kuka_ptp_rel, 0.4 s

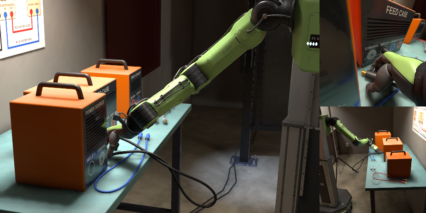R joints -5 47 82 -86 141, 353 -622 20, 32 -34 -88, -66 -75 5, 40, tips 15 19 125, 24 74 125, 6 74 125, -10 40 66. Torso joints 806. Base. Camera 1543 206 588, -86 -44 -27, -46 89 1

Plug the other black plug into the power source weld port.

PTP_REL {A1 1.28, A2 0.11, A3 -1.28, A4 -2.03, A5 -10.33}
GRIP(40.5)
